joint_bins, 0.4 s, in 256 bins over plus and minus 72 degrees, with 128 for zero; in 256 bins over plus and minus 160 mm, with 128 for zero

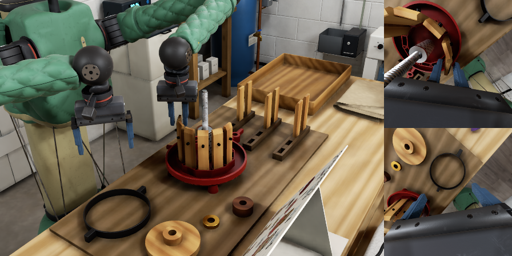R joints 107 55 -92 102 -79 99 -96, 768 -325 1095, 0 0 -100, -59 -81 0, 110. L joints 113 21 -105 97 111 -82 18, 751 -54 1045, 0 0 -100, -80 -60 0, 27. Torso joints 573. Camera 1528 -812 1629, -60 63 -49, 73 68 -3

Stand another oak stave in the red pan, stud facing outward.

128 128 128 128 128 128 128 255 133 134 130 130 132 123 120 63 127
